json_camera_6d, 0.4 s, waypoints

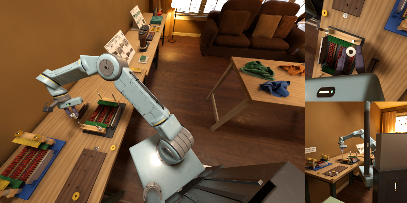R -437 76 551, 18 91 38, -95 27 -19, 18. Camera 1466, 0 -59 -81
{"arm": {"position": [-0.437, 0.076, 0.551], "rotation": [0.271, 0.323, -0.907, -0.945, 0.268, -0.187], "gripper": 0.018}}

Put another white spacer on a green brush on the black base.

{"arm": {"position": [-0.431, 0.097, 0.548], "rotation": [0.272, 0.323, -0.906, -0.945, 0.269, -0.187], "gripper": 0.000}}
